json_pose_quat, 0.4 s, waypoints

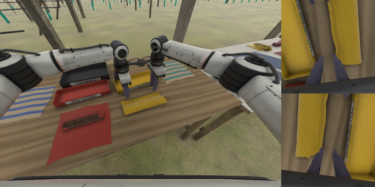R 580 -82 47, 0 0 -100, 94 34 0, 30. L 522 85 47, 0 0 -100, -94 -33 0, 30. Base. Head 0 49. Camera 148 0 472, 66 0 -75, 0 -100 0
{"right": {"position": [0.580, -0.082, 0.047], "rotation": [0.002, 0.576, 0.817, -0.001], "gripper": 0.030}, "left": {"position": [0.522, 0.085, 0.047], "rotation": [0.000, -0.816, 0.578, -0.002], "gripper": 0.030}, "base": [0.000, 0.000, 0.000], "head": [0.000, 0.851]}

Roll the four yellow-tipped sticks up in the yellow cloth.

{"right": {"position": [0.539, -0.091, 0.056], "rotation": [-0.002, 0.575, 0.818, -0.002], "gripper": 0.070}, "left": {"position": [0.485, 0.061, 0.057], "rotation": [-0.001, -0.816, 0.578, 0.001], "gripper": 0.070}, "base": [0.000, 0.000, -0.001], "head": [0.002, 0.851]}
